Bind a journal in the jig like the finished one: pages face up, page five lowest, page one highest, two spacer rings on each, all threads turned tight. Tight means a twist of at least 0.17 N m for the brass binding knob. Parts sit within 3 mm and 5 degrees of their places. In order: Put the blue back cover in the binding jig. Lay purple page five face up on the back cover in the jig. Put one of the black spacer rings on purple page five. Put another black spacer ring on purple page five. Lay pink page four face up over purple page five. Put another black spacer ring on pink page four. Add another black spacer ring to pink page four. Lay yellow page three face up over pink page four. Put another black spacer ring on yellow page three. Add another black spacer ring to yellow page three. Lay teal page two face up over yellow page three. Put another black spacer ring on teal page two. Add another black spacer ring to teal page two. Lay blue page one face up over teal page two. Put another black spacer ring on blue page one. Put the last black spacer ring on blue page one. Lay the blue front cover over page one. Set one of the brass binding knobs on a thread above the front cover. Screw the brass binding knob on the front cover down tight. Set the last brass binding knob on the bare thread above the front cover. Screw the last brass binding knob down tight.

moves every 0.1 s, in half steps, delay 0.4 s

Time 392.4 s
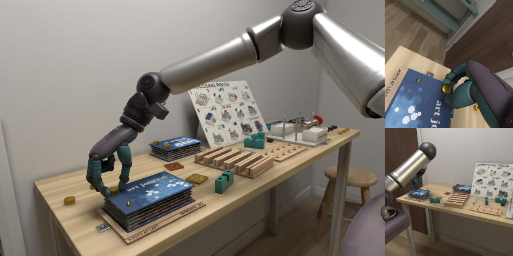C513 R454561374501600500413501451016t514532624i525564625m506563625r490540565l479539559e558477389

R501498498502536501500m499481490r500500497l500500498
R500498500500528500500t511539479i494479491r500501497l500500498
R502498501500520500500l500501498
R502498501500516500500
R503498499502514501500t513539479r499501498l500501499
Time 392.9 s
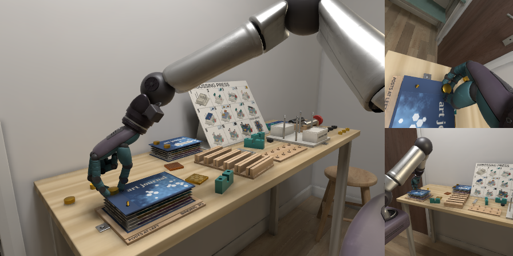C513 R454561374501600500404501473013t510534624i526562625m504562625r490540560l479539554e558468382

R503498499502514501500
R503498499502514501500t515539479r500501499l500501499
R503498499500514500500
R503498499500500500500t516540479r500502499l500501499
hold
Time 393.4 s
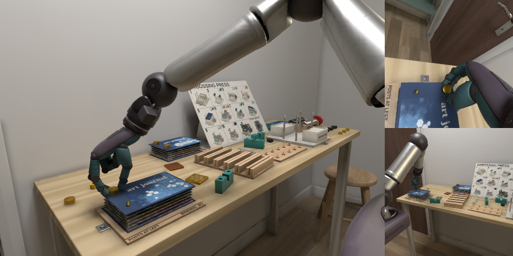C513 R454561374500600500401500484014t509533624i525562625m506562625r490541557l479540552e557465378

hold
hold
Rt516540478i495478491
Rt516539480i495479492
Rt508520493i498490496m499491496
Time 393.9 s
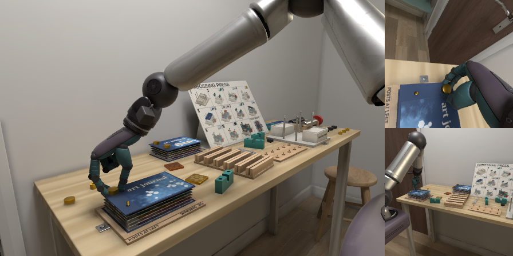C513 R454561374500600500401500487014t510533624i525562625m507562625r490543556l478542551e557463376

Rt499500500i501500500m500501500
Rt499498500i502502500m500502500
Rt499496500i501503500m500504500
Rt501488500i500510500m500511500r500498502l500499502
Rt504488500i499511500m500511500r500499504l500499503
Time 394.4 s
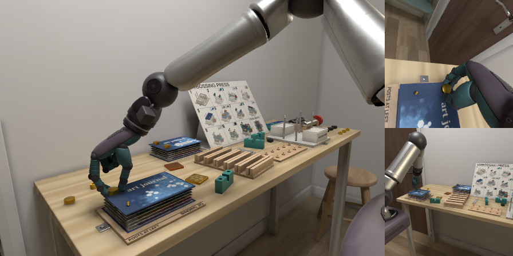C513 R454561374500600499401500486015t512533624i524564625m506562625r490543556l478542551e557464377

Rt505489500i499504500m500504500r500498507l501497504
Rt505494500l501499505
Rt502500500r500500504
Rt500504500i499499500m500498500r500500502l500500503
Rr500500502
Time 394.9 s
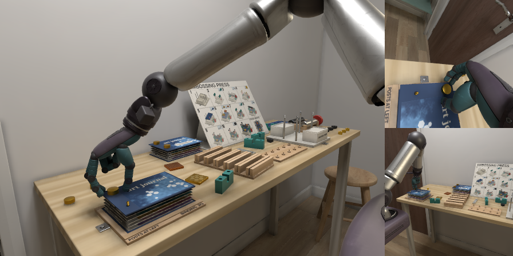C513 R454561374500600500401500487039t513520624i525574626m506574625r490542559l478541553e557463376

Ri499498500m500498500r500499502l500500502
Rt500509499i500495499m500496499r500499500l501500500
Rt501515497i500493498m500493498r500500497l501500497
Rt500499500i500502500m500502500r500500501l500500501
Rt499493501l500500502
R502498501500498500500t499494501i500502501m500503501l500500502
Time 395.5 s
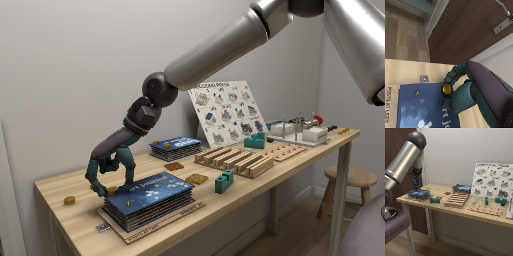C513 R454561374500600500401500487035t515521624i523571626m506571625r490541565l478539559e557463376

R501496503500488500500
R501496503501476503500
R501496504501466503500t500501500
R501496503501462503500
R502498501500472500500
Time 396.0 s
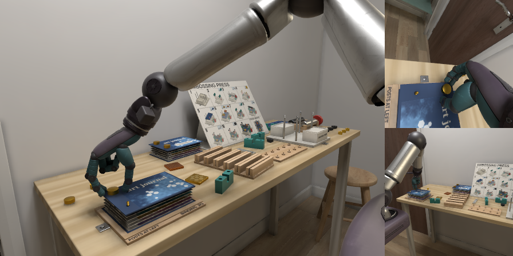C513 R454561374501600500401501486033t515523624i523570625m506571625r490540566l479539560e557463376

hold
hold
hold
Ri500499500m500499500
R503498499t500504500i500495500m500496500
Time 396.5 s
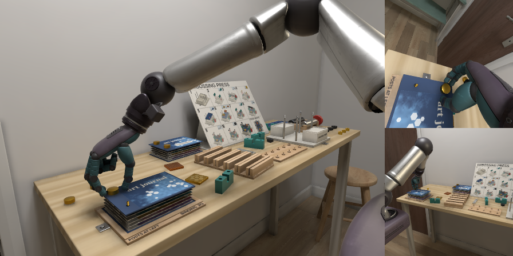C513 R454560374500600500406500465031t515524624i523569625m506570625r490540566l479539560e559471384

R504500495m500496500
R504500495500498500500t500504500i500495500m500496500
Rt500503500i500500499m500496500
Rt500503500m500496500
R502498501500502500500t500503500i500501500m500501500
R502498501500506500500t500499500i500501500m500499499
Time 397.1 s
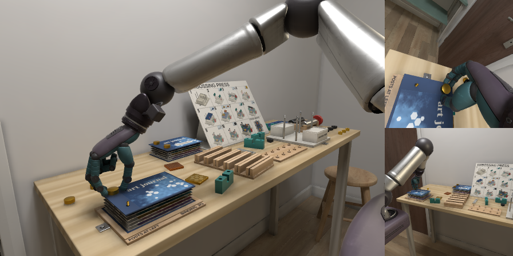C513 R454560374500600500407500464024t515527624i524566626m506567625r490540566l479539560e559471385

R503498499500512500500t501513496i499494499m500492497r500500499l500500499
R503498499500520500500t502527490i498486496m499485494r500500497l501500497
R503498499500528500500t502524491i499489497m499487495
R503498499499532502500t502524491i499489497r500500497l501501497
R503496499499534502500t503525490i498488496m500487494r500500497
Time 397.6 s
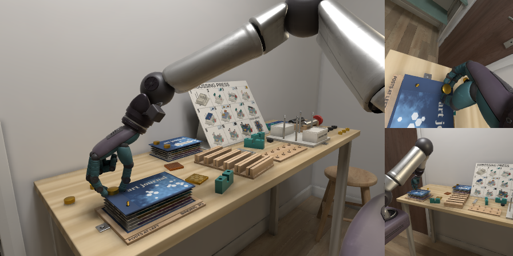C513 R454560374500600500406500465021t515529624i524567625m506565625r490540566l479539560e559471385

R503496499502534501500t504527489i498487496r500500497l500500498
R501498498502534501500t505525490i498489496r500500497l500500498
R501498498502534501500t506528487i498487495m500485493r500500497l500500498
R503496499500534500500t508532485i497485495m500483492l500501498
R503496499500534500500t510535482i497484494m500481490r500501498l500501498
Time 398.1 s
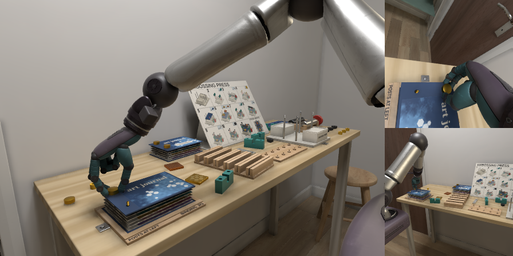C513 R454561374500600500401500485016t513533623i524564625m505563625r490540561l479540555e557465378

R503496499500536500500
R503496499500536500500r499501498l500501499
R501496498500536500500r499501499l500501499
R501496498500534500500
R501496498502532501500t511535482m497480490r500502499
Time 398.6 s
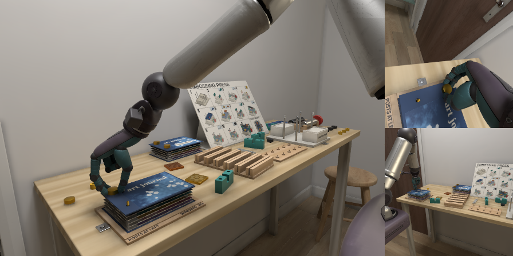C513 R454561374500600500400500510015t512533623i524563625m507563625r491541558l479541552e552457365

R502496501502524501500
R502496501t514535482
hold
Ri497483493m501483492
hold
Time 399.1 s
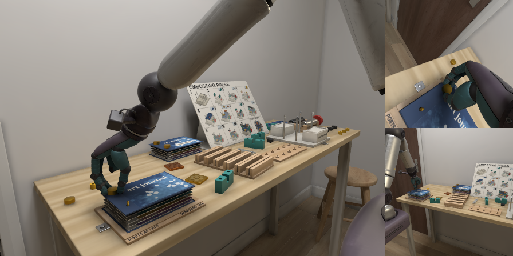C513 R454561373500600500406500533015t511533623i524563624m505564625r490543556l478542551e546452350

Ri496481493m502485493
hold
Rt505518494i497490497m501493497
Rt499500500i500499500m499499500
Rt499498500i500502500m499502500
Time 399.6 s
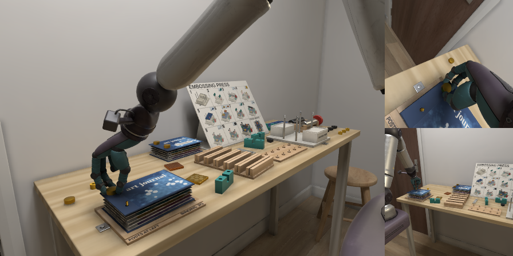C513 R454561373500600500407500537012t514535622i525565625m503559624r490543556l478542551e545451346

Rt500497500i500504500m499504500
Rt501491500i500509500m500509500r500499502l500499501
Rt502490501i499507500m501510500r500497503l501497503
Rt502492501i499502500m503508500r500499505l500499504
Rt501497500m503503500r500499503l500499503
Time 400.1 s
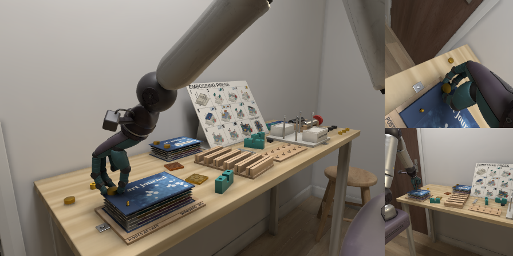C513 R454561374500600500407500537018t513531623i525566625m503562625r490543556l478542551e544451345

Rt501500500r500500502
Rr500500502l500500503
Rr500500502
Rr500500502l500501503
Rr500500502l501500502
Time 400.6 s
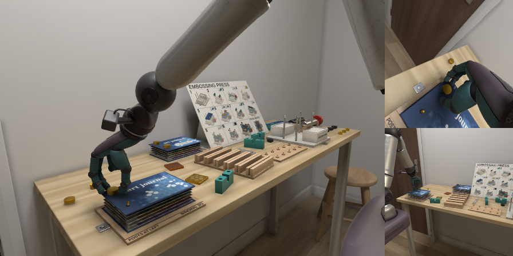C513 R454560373500600501407500537036t515521624i524572625m506572625r490541561l478539555e544451345

Rr500500502
Rr500500502
Rl500499501
Rr500499501
hold
hold
R504496501
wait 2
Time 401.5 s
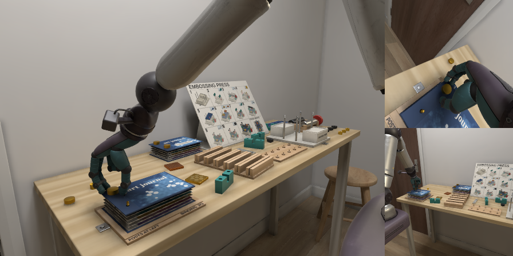C513 R454561373500600501407500537035t515522624i524572625m506572625r490540566l478539560e544451345

hold
R502498501500488500500t500499500i500501500
R501498503500474500500t500508499i499496500m500497500r500500499l501500499
R503498505500452500500t500502500i500498500r500500501l501500500
R503498503498434499500t501512498i499494499m500494499r500500499l500501499e554546636
R501496503497418501500t500498500i500501500m500501500r500500501l500501500
R499496502497410501500t499496501i500501501m500501501
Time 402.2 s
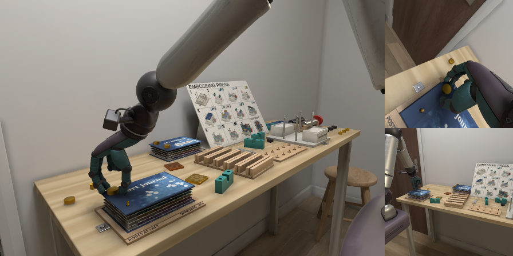C513 R454560373501600501406500534035t515522624i524572625m506572625r490540566l478539560e545451346

R499494502499404504500m500502501
R501496504499408504500t500498501l500499500
R503496503499434504500
hold
hold
